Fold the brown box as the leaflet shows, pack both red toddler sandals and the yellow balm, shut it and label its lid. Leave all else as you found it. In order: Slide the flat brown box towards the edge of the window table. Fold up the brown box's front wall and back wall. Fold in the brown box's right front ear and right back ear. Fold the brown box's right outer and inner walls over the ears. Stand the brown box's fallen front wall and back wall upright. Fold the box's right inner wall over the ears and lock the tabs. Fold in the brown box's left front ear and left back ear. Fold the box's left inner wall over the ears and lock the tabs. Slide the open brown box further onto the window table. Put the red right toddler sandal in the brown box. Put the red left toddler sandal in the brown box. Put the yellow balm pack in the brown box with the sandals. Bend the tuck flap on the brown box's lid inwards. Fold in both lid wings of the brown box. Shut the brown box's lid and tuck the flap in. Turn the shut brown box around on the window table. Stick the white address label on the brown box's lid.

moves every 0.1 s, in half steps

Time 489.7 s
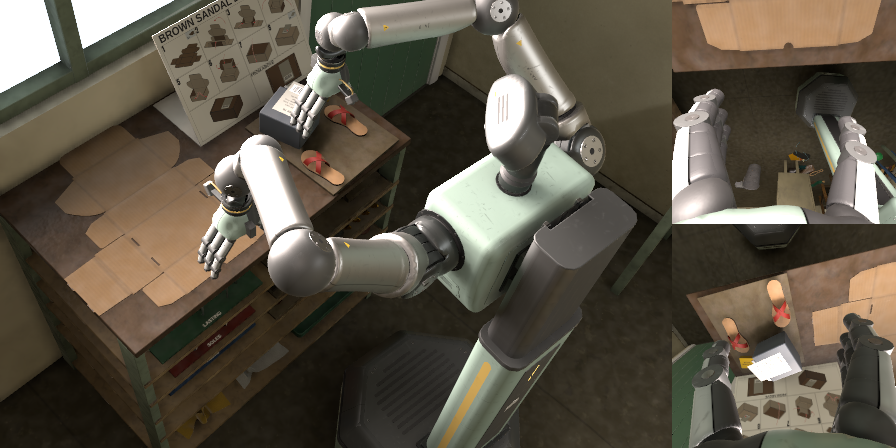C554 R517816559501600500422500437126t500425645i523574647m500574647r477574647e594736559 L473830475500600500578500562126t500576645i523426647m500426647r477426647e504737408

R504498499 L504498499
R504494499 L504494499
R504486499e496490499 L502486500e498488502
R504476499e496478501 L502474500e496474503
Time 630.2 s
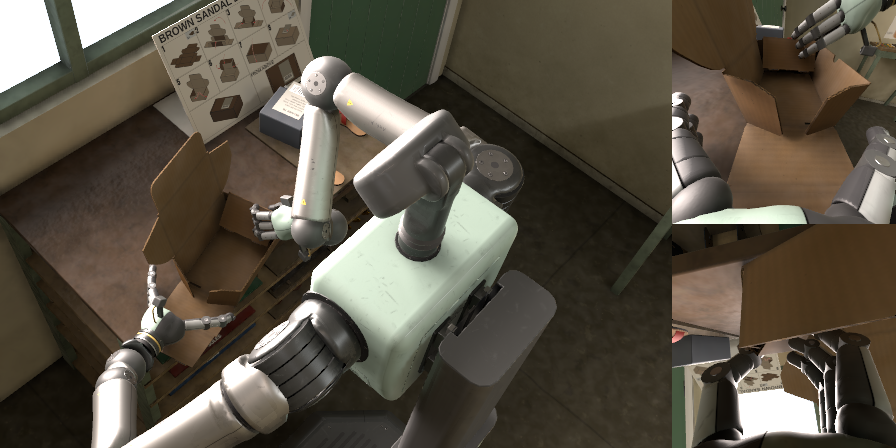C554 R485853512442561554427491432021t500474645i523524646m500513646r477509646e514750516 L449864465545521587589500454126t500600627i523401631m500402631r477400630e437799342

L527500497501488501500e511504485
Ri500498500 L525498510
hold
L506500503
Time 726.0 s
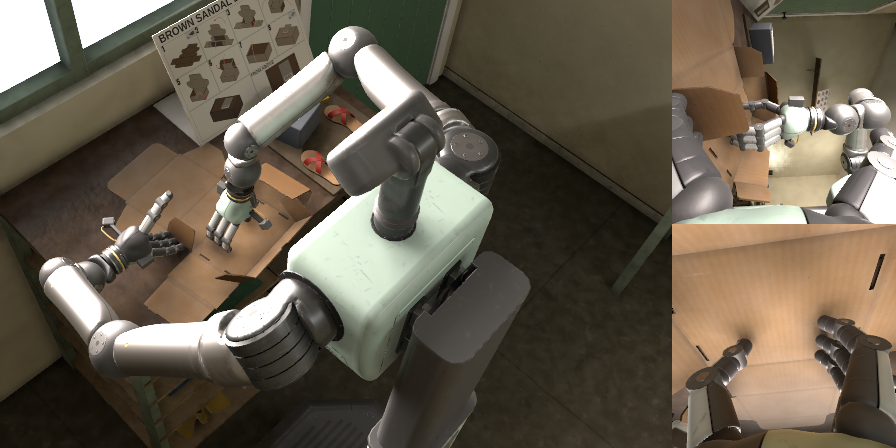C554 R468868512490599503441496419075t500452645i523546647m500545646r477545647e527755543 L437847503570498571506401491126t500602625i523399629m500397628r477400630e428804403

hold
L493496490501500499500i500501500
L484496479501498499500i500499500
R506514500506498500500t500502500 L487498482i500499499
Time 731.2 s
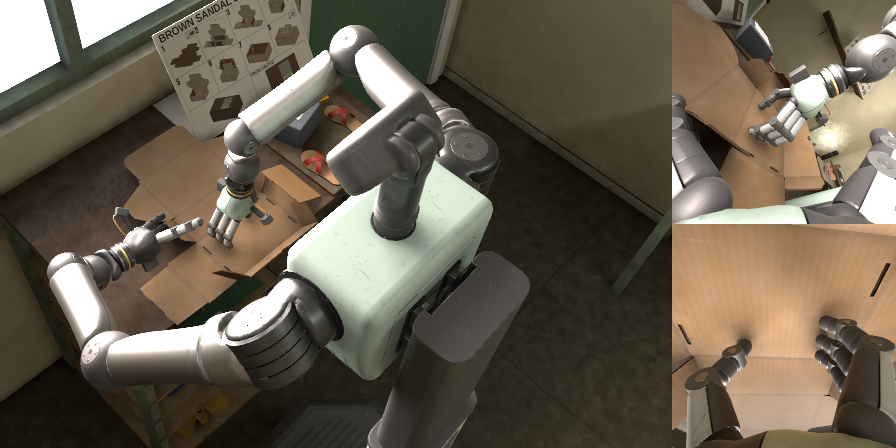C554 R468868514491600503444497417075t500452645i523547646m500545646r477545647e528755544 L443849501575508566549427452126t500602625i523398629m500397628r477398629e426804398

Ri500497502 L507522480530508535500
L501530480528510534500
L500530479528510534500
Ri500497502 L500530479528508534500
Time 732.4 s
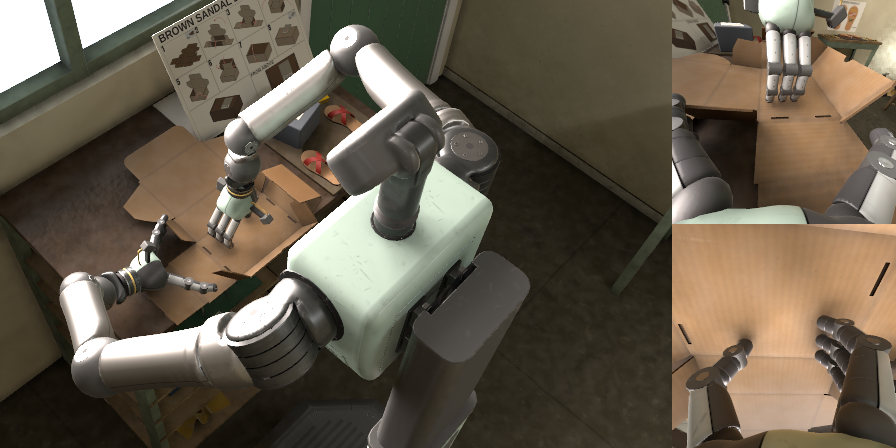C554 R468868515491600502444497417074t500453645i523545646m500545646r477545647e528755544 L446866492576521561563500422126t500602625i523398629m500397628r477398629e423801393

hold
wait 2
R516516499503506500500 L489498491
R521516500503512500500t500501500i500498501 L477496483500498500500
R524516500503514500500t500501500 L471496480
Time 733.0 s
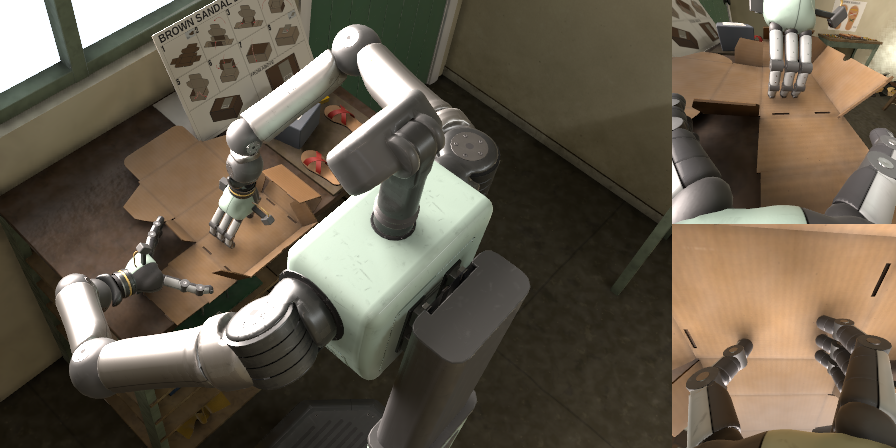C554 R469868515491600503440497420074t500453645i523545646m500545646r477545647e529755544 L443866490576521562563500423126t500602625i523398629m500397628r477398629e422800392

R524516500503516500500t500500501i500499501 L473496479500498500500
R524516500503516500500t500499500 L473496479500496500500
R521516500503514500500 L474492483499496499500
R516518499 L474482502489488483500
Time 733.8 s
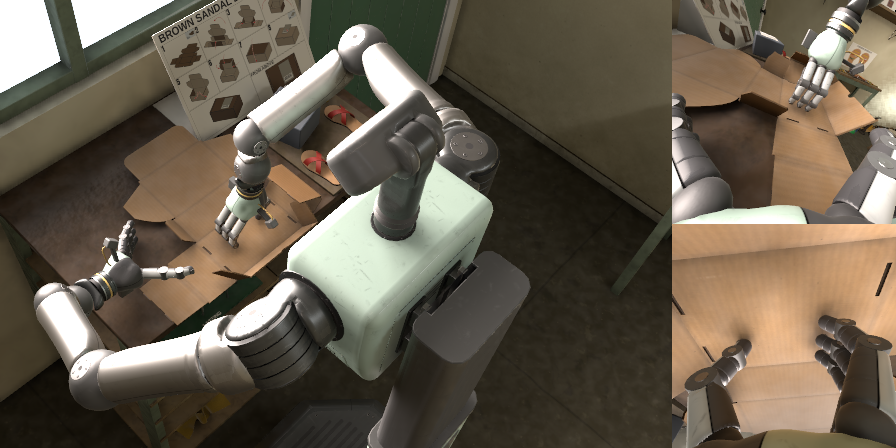C554 R473868515491600503432496427076t500452645i523547647m500545646r477545647e532756546 L430858491567514573573467439126t500602625i523398629m500397628r477398629e424802388

Ri500497501 L477464529475474461500
L477464529475474461500
Ri500496501 L476464530475476461500
L470476530478480458500
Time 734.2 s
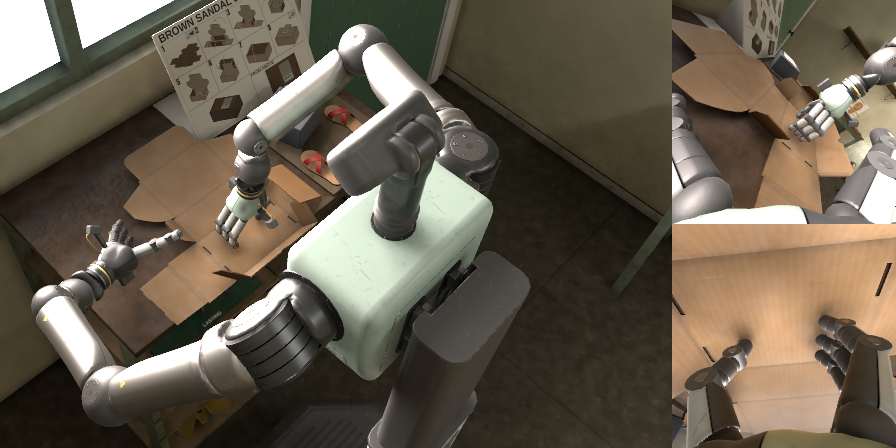C554 R473868515491600503432496427075t500453645i523547647m500545646r477545647e532756546 L425850498555510583567436463126t500602625i523398629m500397628r477398629e428809384

Rt500501501 L467486532481482458500
Ri500496501 L466492537484484458500
L466492537484484458500
L466492537482484457500e510500556
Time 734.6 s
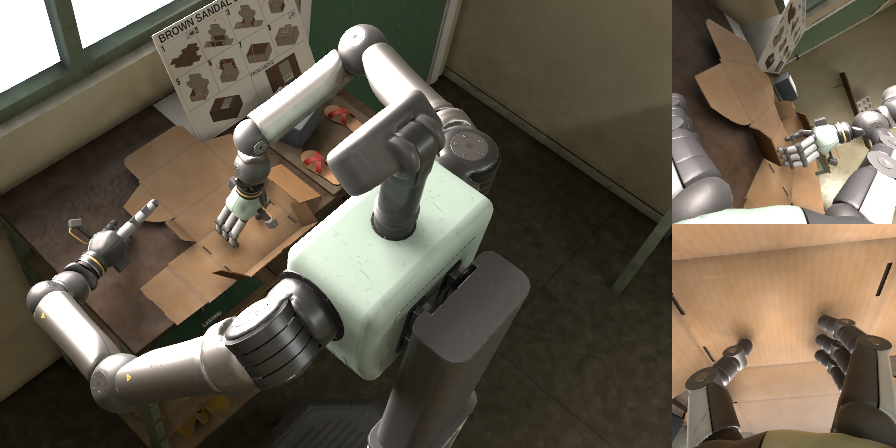C554 R473868515491600504432497427075t500453645i523546647m500545646r477545647e532756546 L416848506547506588546413481126t500602625i523398629m500397628r477399629e430810391

L467494535482486457500e511496566
L469494537484486455500e508492563
L472494534485486460500r500498498e505488553
L483496520491492476500r500498498
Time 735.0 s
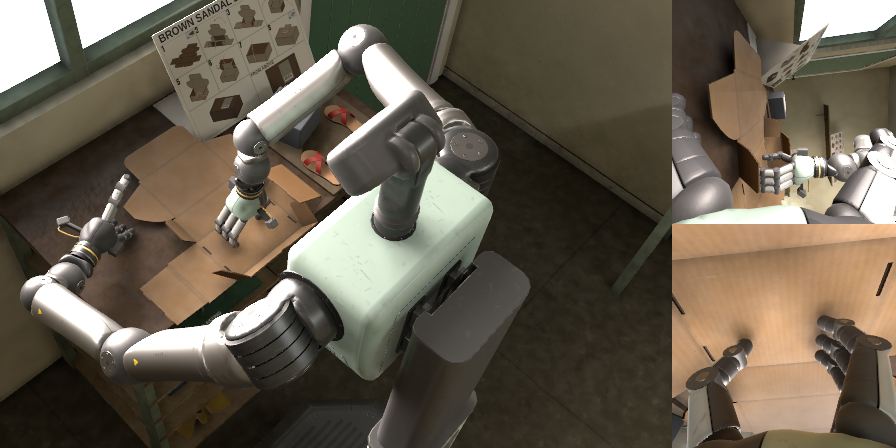C554 R473868515491600504432497427075t500453645i523545647m500545646r477545647e532756546 L409847513538504592516401497126t500602625i523398629m500397628r477398629e432809404

hold
L500496500500498500500
hold
hold
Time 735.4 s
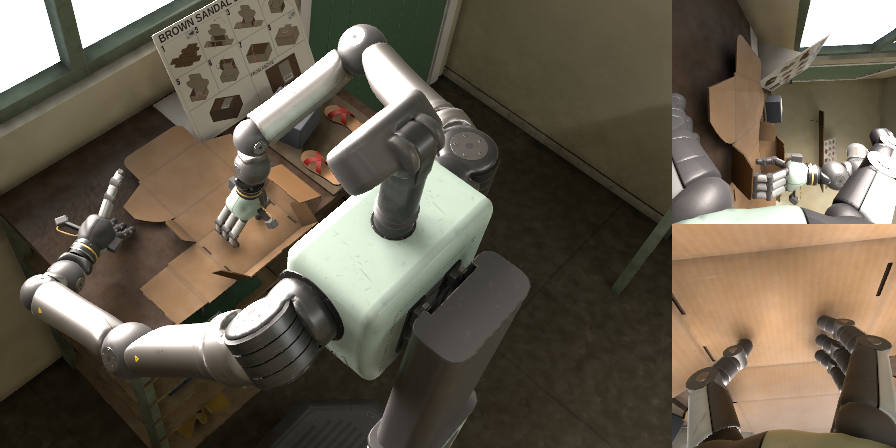C554 R473868515491600504432497427075t500453645i523545647m500545646r477545647e532756546 L408847514537503593512401498126t500602625i523398629m500397628r477398629e432809405

L511498512
L520500525
Ri500498501 L524498529499500499500e514504525
L523498528e516504523
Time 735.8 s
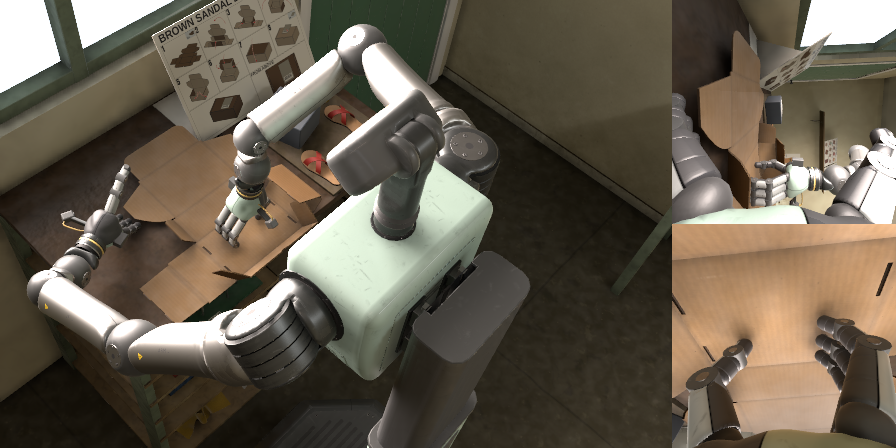C554 R473868515491600504432497427075t500453645i523545647m500545646r477545647e532756546 L410847518537503593512401498126t500602625i523398629m500397628r477398629e434810407

L524500527499498499500e515506522
L523498528e516504521
L538496530501500501500e525514518
Rt500501500 L550496531503500506500e536526513
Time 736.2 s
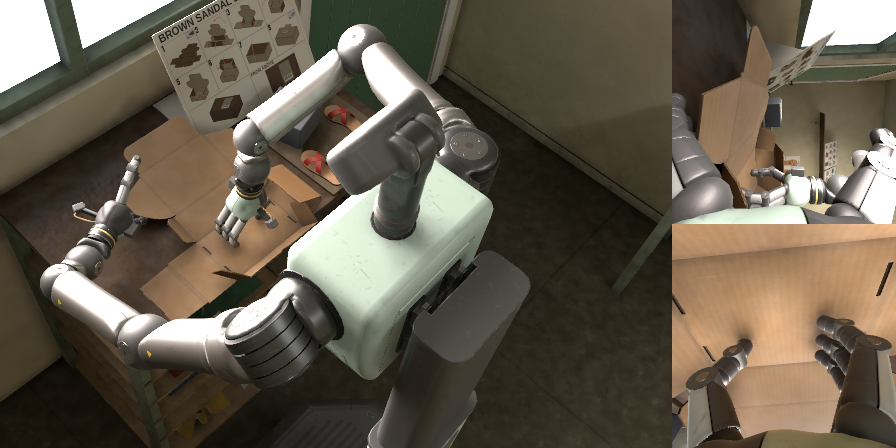C554 R473868515491600504432497427075t500453645i523545646m500545646r477545647e532756546 L416847525536503593512401499126t500602625i523398629m500397628r477398629e439812411

Ri500499501 L554498532502500509500e542530513
L554496529504500510500m500501501e538526514
L555494512506506519500
L553494493507512529500
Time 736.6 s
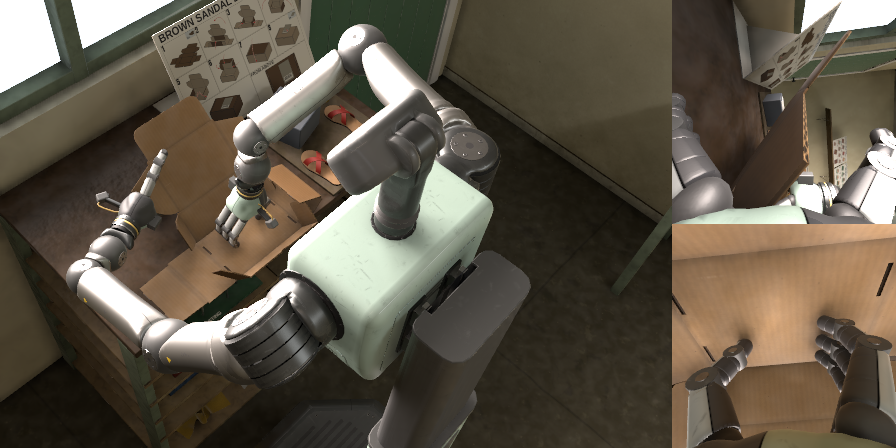C554 R473868515491600504432497427074t500453645i523545646m500545646r477545647e532756546 L428846530538504593522402496126t500602625i523398629m500398629r477398629e448819412

L552494485508514533500
L553492484508514533500
L556494484508514533500
L553494484510516532500
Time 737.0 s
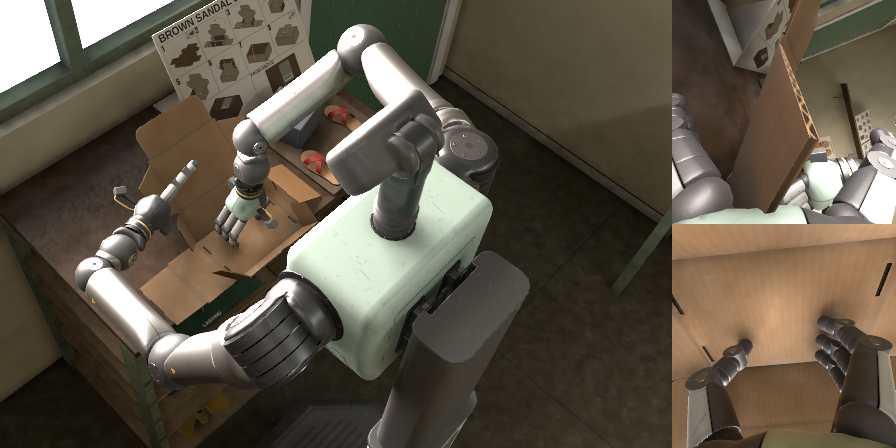C554 R473868515491600504432497427074t500453645i523545646m500545646r477545647e532756546 L439845526546509589544411486126t500602625i523398629m500398629r477398629e451823406

L544504474513522532500m500500499e477492486
L531512463517530531500e454474494
L525518456518532529500e442462499
L522518456518532529500e441456500
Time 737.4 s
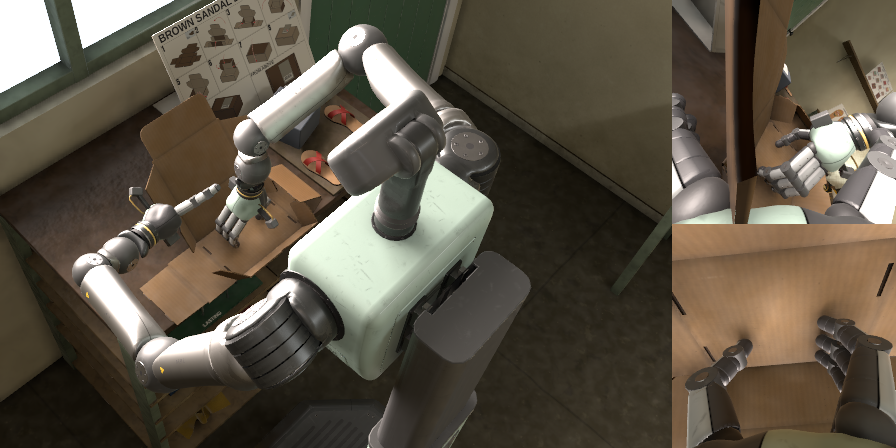C554 R473868515491600504431497427074t500453645i523545646m500545646r477545647e532756546 L447847519561510579558427465126t500602625i523398629m500401630r477398629e444819403

Rt500500501 L523518454518534529500m500497498e440450503
R510516499 L523516457517532528500e447452505
L514508474511518517500e470470506
L506502492503506506500
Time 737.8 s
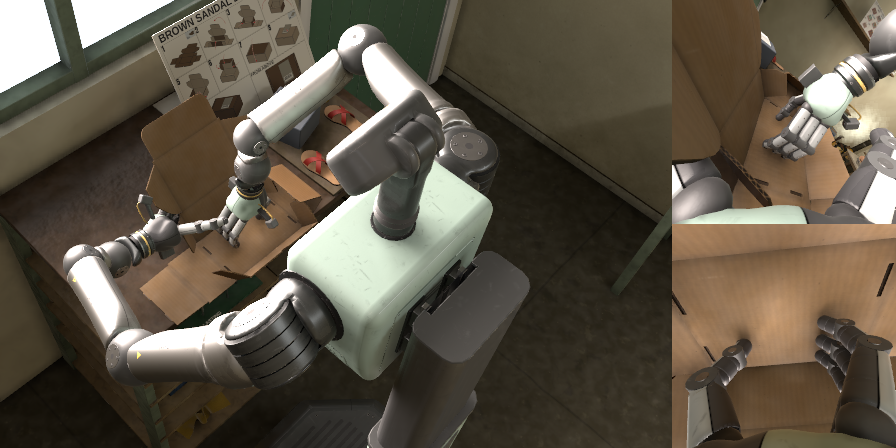C554 R473868515491600504432497427076t500452645i523545646m500545646r477545647e532756546 L451850510573514567561443445126t500602625i523398629m500398628r477398629e434811403

Ri500499502
hold
Rt500502500 L503500500501502501500
L499506490507512507500
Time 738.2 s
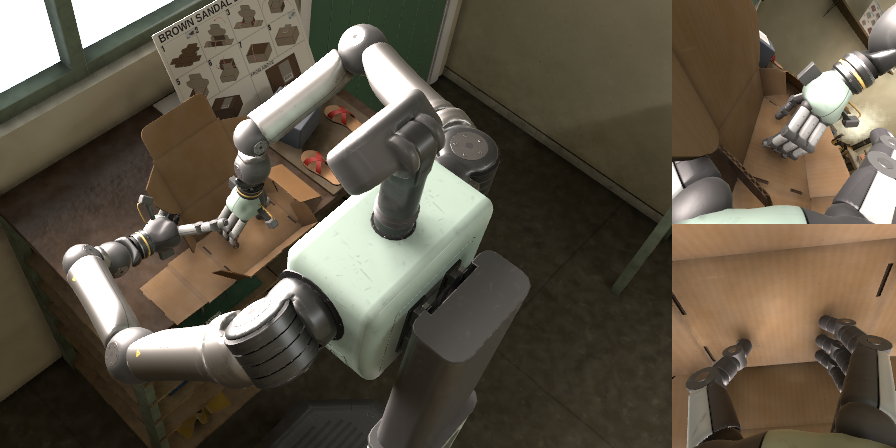C554 R473868515491600504432497427076t500452645i523547647m500545646r477545647e532756546 L451851509574514566561444444126t500602625i523398629m500397628r477398629e434810404

Rt500502500 L494514478514522512500e466438555
Ri500496501 L490514474515524513500
L487514477512522513500i500499499
Ri500495501 L488514478513522515500
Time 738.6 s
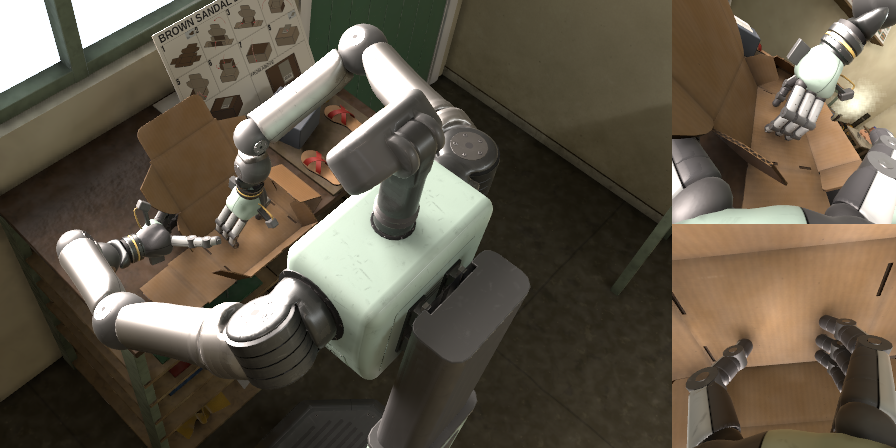C554 R473868515491600504432497427074t500453645i523547647m500545646r477545647e532756546 L449854504583514554554455429126t500602625i523398629m500397628r477398629e428797417

L488514475515524516500
Ri500495501 L494520473519522518500
L501530475527516521500
L507540478534512523500
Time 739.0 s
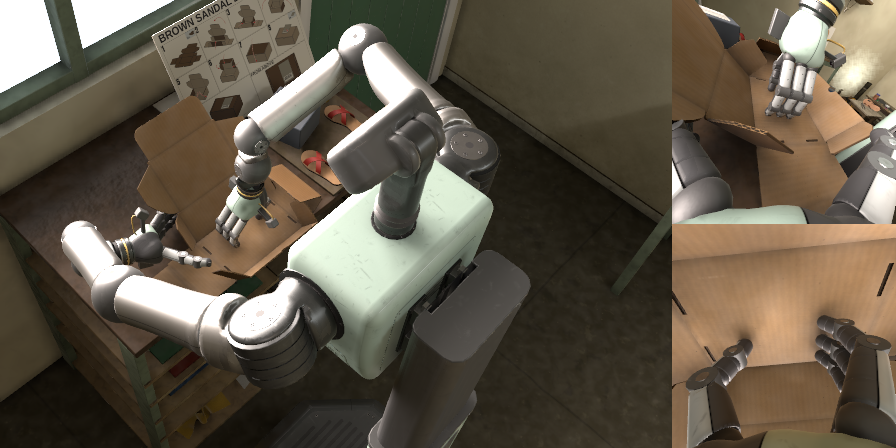C554 R473868515491600504432497427074t500453645i523545647m500545646r477545647e532756546 L447859499588518544547476415126t500602625i523398629m500397628r477398629e428791422

L508542482536510524500
Ri500497501 L521536481529502520500e491522457
L543518479514490509500e479538406
Ri500498501 L558502477506482503500i500498499
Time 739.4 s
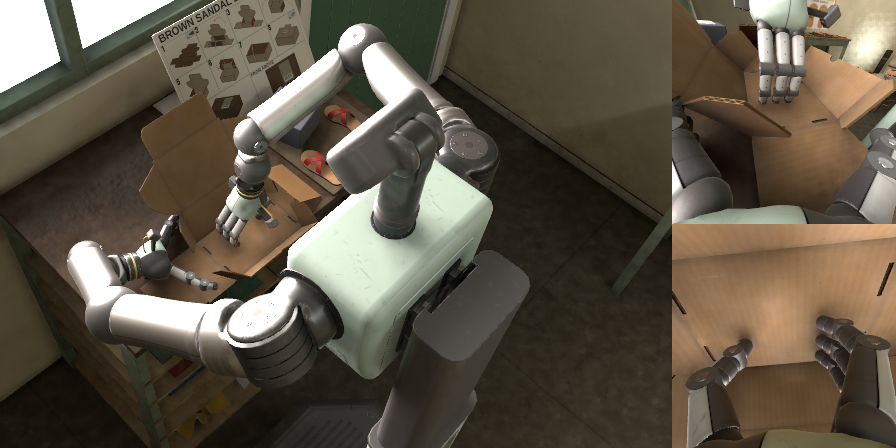C554 R473868515491600504432497427074t500453645i523544647m500545646r477545647e532756546 L452867495586520547548499412126t500602625i523398628m500397628r477398629e425797411

L559494476501480501500
Ri500499501 L547492484500478500500t500497503i500501501m500504502r500503502
L528492498500476500500t500498502i500506505m500502501r500501501
Ri500500501 L515494511501474499500t500496503i500507506m500502501r500502501
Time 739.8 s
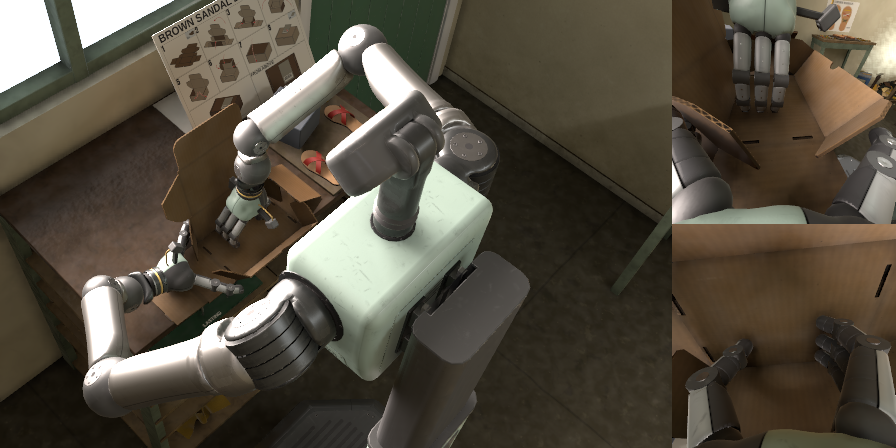C554 R473868514491600504432497427074t500453645i523544647m500545646r477545647e532756546 L461866492578520559560500420126t500602625i523393625m500400630r477399630e429809386

L512494513501474499500t500496503i500507505m500500501r500502501
L508494509501478499500i500505504r500502502
Ri500500501 Lr500501501
L503500503t500498502i500501501
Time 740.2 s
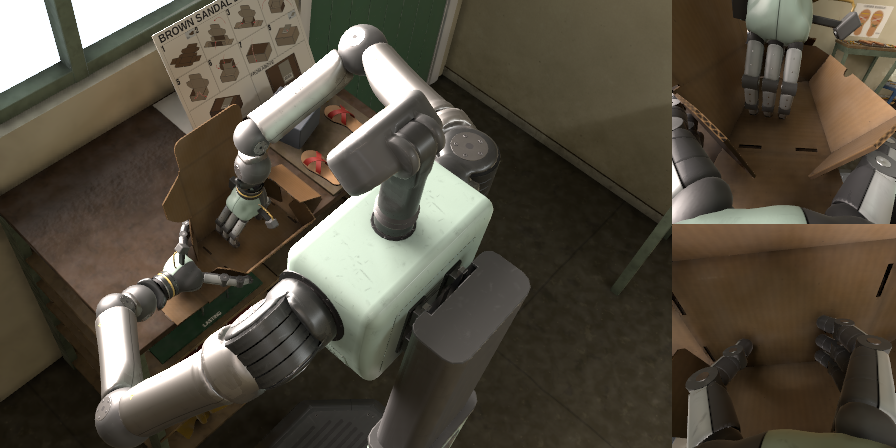C554 R473868515491600504432497427074t500453645i523545646m500545646r477545647e532756546 L462865494566519572574500432126t500598628i523399629m500401632r477401631e434814376

L501500504m500501500
Li500502502
Rt500500499 Li500503502
Rt500500499 L501498501i500504503r500501500
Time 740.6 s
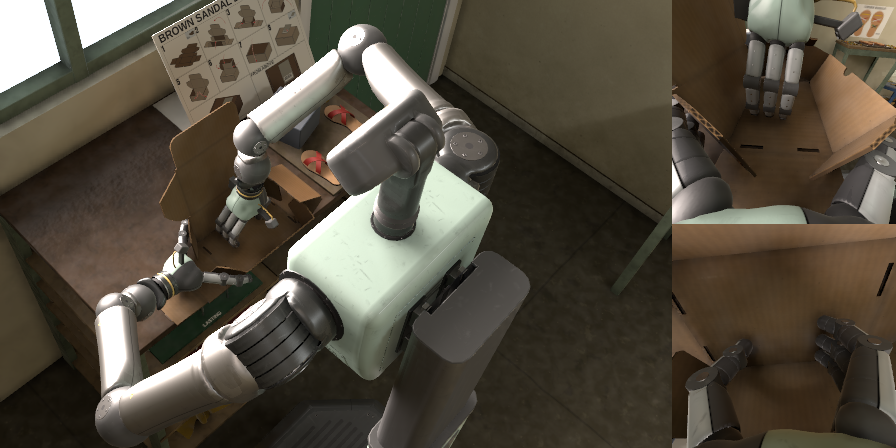C554 R473868515491600504432497427074t500453645i523545646m500545646r477545647e532756546 L461865494567519572574500432126t500598629i523398628m500402632r477402632e434814377

Rt500499500
Rt500500501 Lt500498502m500501501r500501501
Rt500500501 L501500501i500503502r500501501
hold
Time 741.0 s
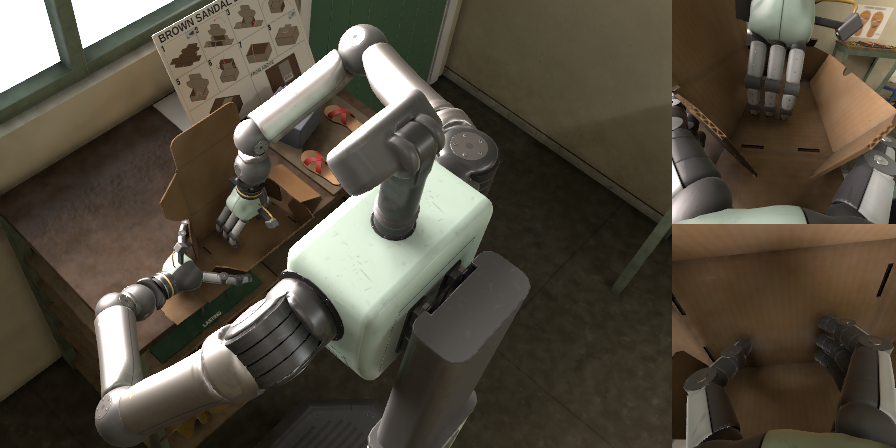C554 R473868515491600504432496427076t500452644i523546646m500545646r477545647e532756546 L461865495567519572574500432126t500598629i523399630m500402632r477403632e434814377

L501498501t500498502i500503502m500501501
Lt500498502m500502501r500501501
Rt500502501 Lt500497502i500503502r500502501
hold
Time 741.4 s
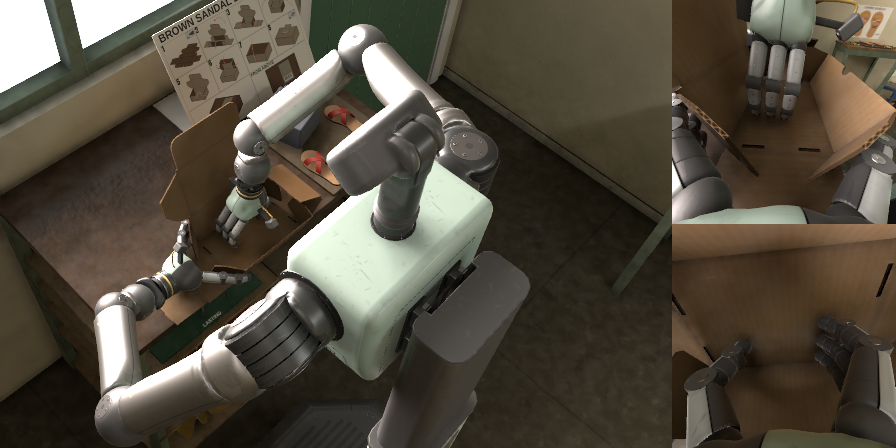C554 R473868515491600504432497427076t500452645i523546646m500545646r477545647e532756546 L461865495567519572573500432126t500597630i523401631m500405633r477404633e433814377

Ri500498502 Li500504502m500501500r500502501
hold
Ri500497501 Li500503502
Rt500502500i500496501 L503500503t500497502m500501501r500501501
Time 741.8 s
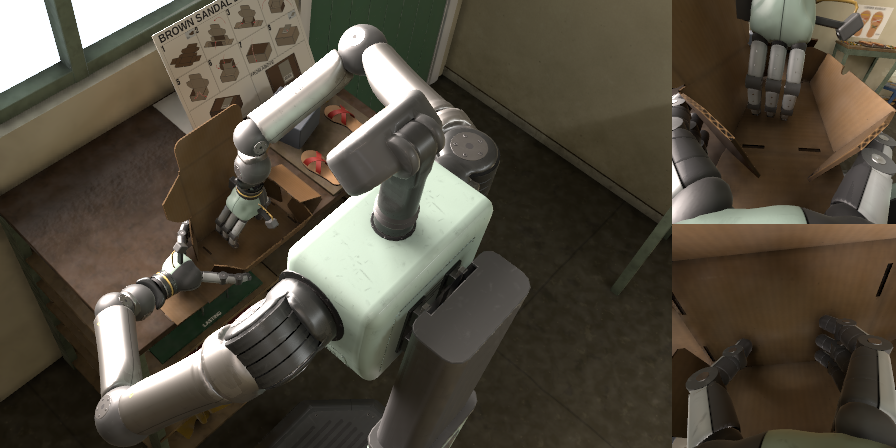C554 R473868515491600504432497427075t500453645i523547647m500545646r477545647e532756546 L461864495567519572573500432126t500595631i523404632m500406634r477406634e433814377

Lt500496503r500502501
Ri500496501 Li500502501m500502501
Lt500496503i500503502m500502501r500502501
Lt500496503i500504502m500502501r500502501
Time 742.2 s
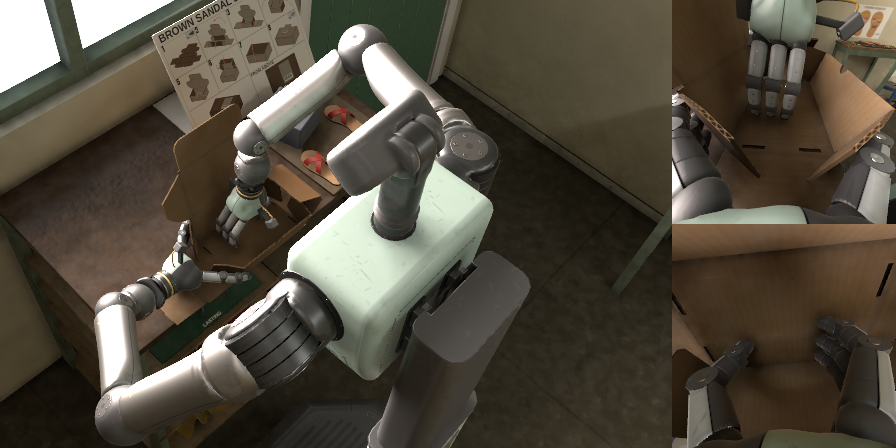C554 R473868515491600504432497427074t500454645i523546646m500545646r477545647e532756546 L461865495567519572573500432126t500594632i523404632m500407635r477408635e433814378

Lt500495503i500504502m500503501r500503501
Lt500495504i500505503m500503502r500503502
Lt500493504i500506503m500505502r500504502
Rt500500501 Lt500493504i500506503m500504502r500504502
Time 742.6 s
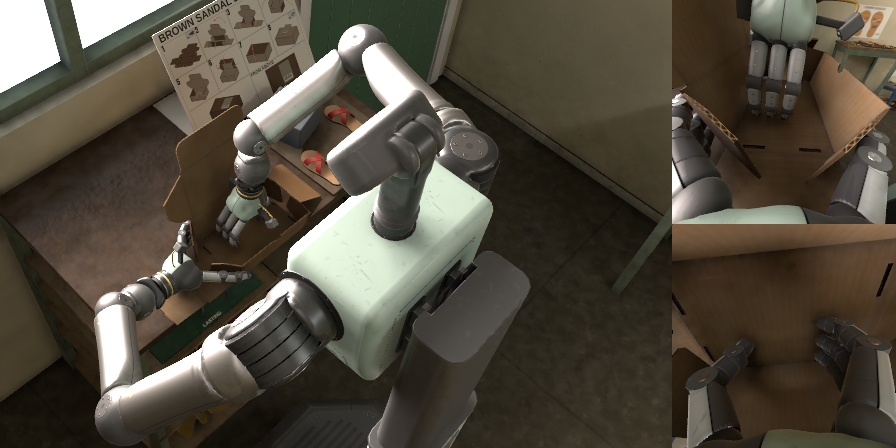C554 R473868515491600504432497427074t500454645i523545646m500545646r477545647e532756546 L461865495567519572573500432126t500590635i523406634m500411636r477411637e433814377

Lt500492504i500507504m500505502r500505502
Lt500493504i500506504m500504503r500504502
Ri500498501 Lm500505503
Lm500505503
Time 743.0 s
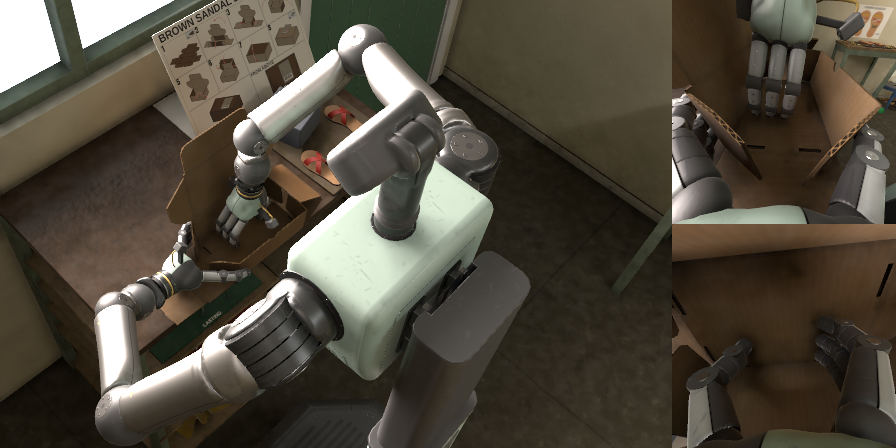C554 R473868515491600504432497427075t500453645i523545646m500545646r477545647e532756546 L461865495567519572573500432126t500585638i523410636m500414639r477416639e433814378

Rt500501500i500499501 Li500505503m500506503r500502501
Lt500497502m500507503r500502501
Lm500507503
Lm500507504
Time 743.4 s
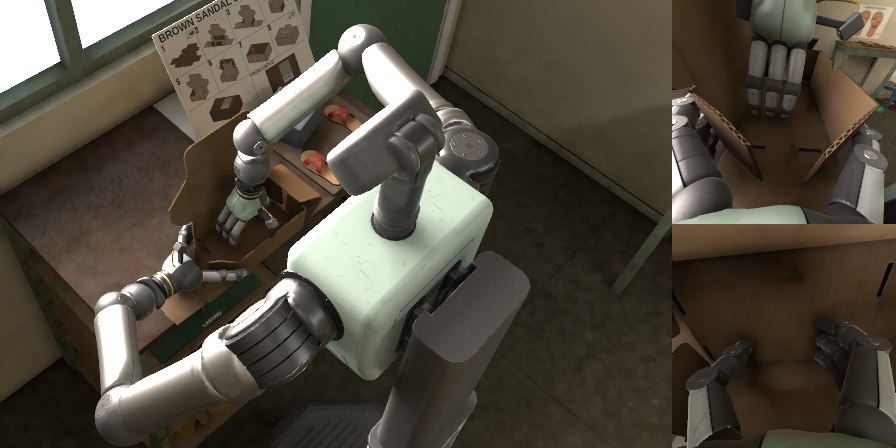C554 R473868515491600504432497427075t500453645i523545646m500545646r477545647e532756546 L461865495567519572573500432126t500584639i523412637m500417640r477417640e433814378

Lt500497502m500507504r500502502
Rt500501500i500500502 Lm500507504
Lm500508504
Lt500496502i500502501m500509504r500502501
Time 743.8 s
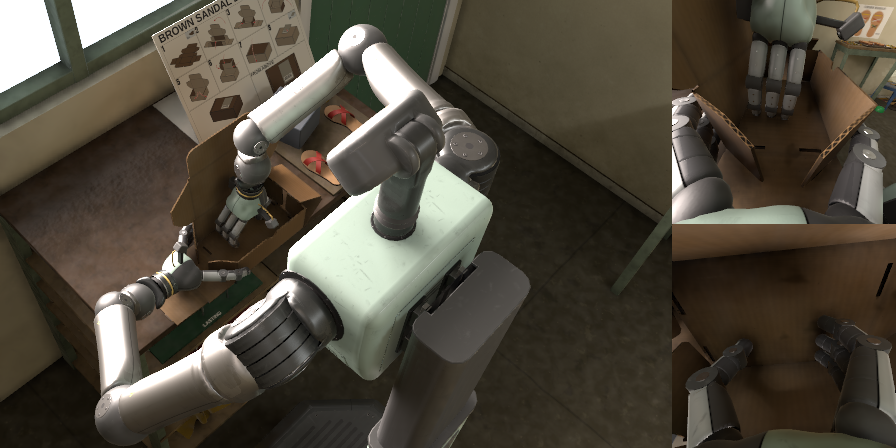C554 R473868515491600504432497427074t500453645i523546647m500545646r477545647e532756546 L461865495567519572573500432126t500583639i523414638m500419641r477419642e433814378

Li500506504r500502501
Li500506504
Ri500497501 Lt500496502
Ri500496500 Li500504502r500502501
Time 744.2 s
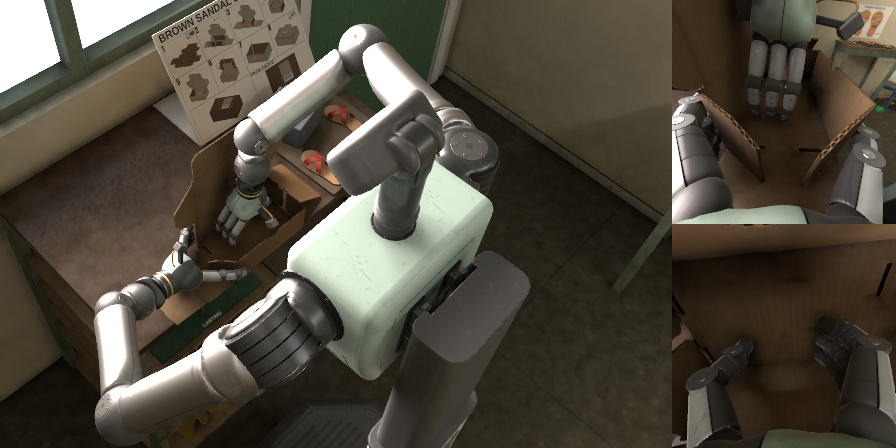C554 R473868515491600503432496427074t500453645i523547647m500545646r477545647e532756546 L461865495567519572573500432126t500582640i523418641m500422643r477421642e433814378

Lt500495503i500504502
Lt500492504i500507503m500508504r500504502
Rt500500499 Lr500504502
Rt500500499i500498501 Lt500492504i500507503m500508504r500506503
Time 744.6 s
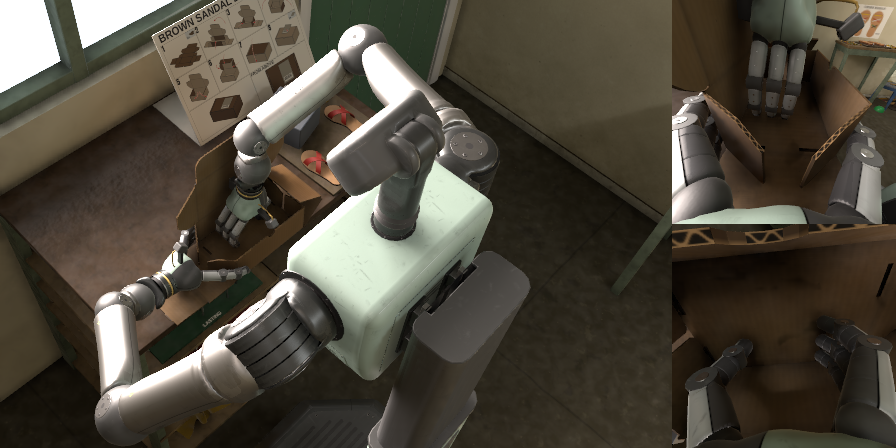C554 R473868515491600504432497427075t500453645i523545646m500545646r477545647e532756546 L461865495567519572573500432126t500579641i523422643m500424644r477423643e433814378

Rt500499500 Lt500488506i500509505m500513506r500511506
Rt500500501 Lt500488506i500509505r500512506
Lt500487506i500509505r500512505
Ri500499502
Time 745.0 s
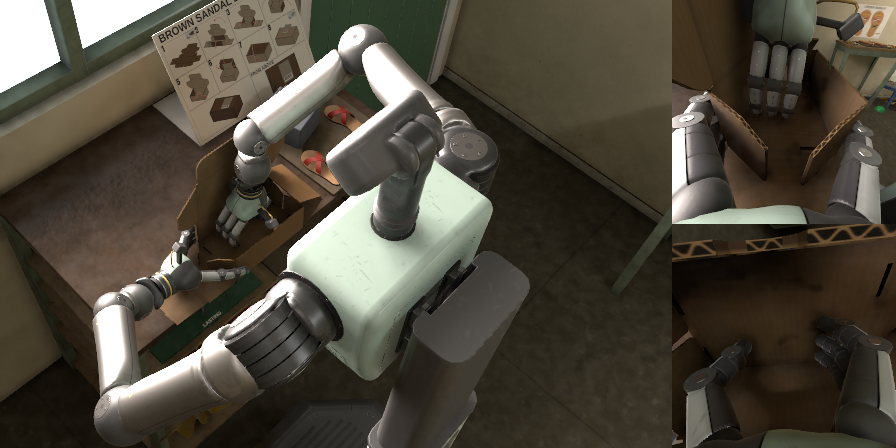C554 R473868515491600504432497427076t500452644i523545646m500545646r477545647e532756546 L460865495567519572573500432126t500580642i523424645m500425646r477425646e433813377

Li500508503m500511504
Lm500510504r500511504
hold
Rt500502501 L503498500
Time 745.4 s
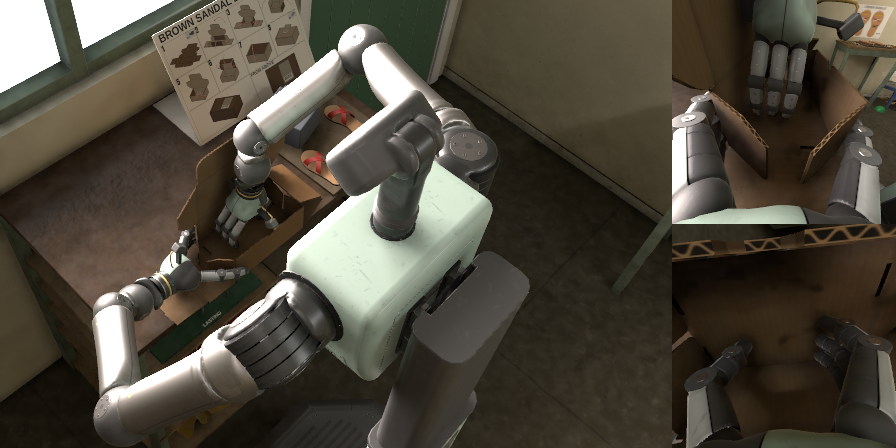C554 R473868515491600504432496427076t500452645i523546647m500545646r477545647e532756546 L460864494566519572574500432126t500581642i523425646m500425646r477425646e433813377

Lr500513505
L506500503
hold
Lt500487506m500509503r500512504
Ri500497501 L510502505501500499500t500488505i500505502m500508502r500510503
